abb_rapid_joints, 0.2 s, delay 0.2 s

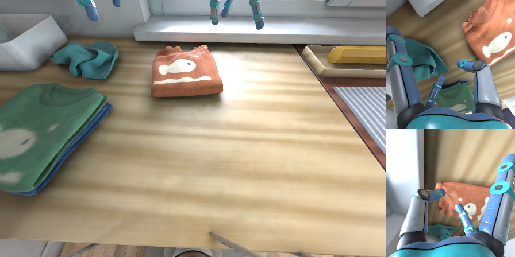R joints 78 26 -67 69 77 -82 -90, 558 -65 116, 10 10 -99, -84 54 -4, 30, tips 0 -22 123, 96 0 109, 0 22 123, -96 0 108. L joints 83 50 -79 90 -89 76 -21, 527 188 148, 8 -7 -99, 22 -97 9, 36, tips 0 25 123, 96 0 109, 0 -25 123, -96 0 109. Torso joints 400. Base. Head 0 56. Camera 148 0 239, 56 0 -83, 0 -100 0
T_ROB_R: MoveAbsJ [78.3,25.7,-67.0,69.4,76.7,-81.6,-90.0], vmax, fine, tool0;
T_ROB_R: g_MoveTo 30.0;
T_ROB_R: Set_thumb [0.0,-21.8,123.3];
T_ROB_R: Set_index [96.1,0.0,108.6];
T_ROB_R: Set_middle [0.0,21.6,122.8];
T_ROB_R: Set_ring [-96.3,0.0,108.3];
T_ROB_L: MoveAbsJ [83.4,50.1,-78.9,89.6,-89.4,75.9,-20.7], vmax, fine, tool0;
T_ROB_L: g_MoveTo 36.0;
T_ROB_L: Set_thumb [0.0,24.7,123.4];
T_ROB_L: Set_index [95.7,0.0,109.0];
T_ROB_L: Set_middle [0.0,-24.7,123.4];
T_ROB_L: Set_ring [-96.1,0.0,108.7];
Set_torso [400.4];
Set_base [0.0,0.0,0.0];
Set_head [0.1,56.1];

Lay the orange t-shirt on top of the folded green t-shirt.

T_ROB_R: MoveAbsJ [76.4,28.1,-64.9,72.2,77.8,-83.4,-76.7], vmax, fine, tool0;
T_ROB_R: g_MoveTo 35.0;
T_ROB_R: Set_thumb [0.0,-23.8,123.3];
T_ROB_R: Set_index [96.5,0.0,108.8];
T_ROB_R: Set_middle [0.0,23.7,122.8];
T_ROB_R: Set_ring [-95.7,0.0,108.7];
T_ROB_L: Set_thumb [0.0,24.8,123.4];
T_ROB_L: Set_index [96.2,0.0,109.0];
T_ROB_L: Set_middle [0.0,-24.8,123.4];
T_ROB_L: Set_ring [-95.5,0.0,109.7];
Set_base [0.1,0.0,0.0];
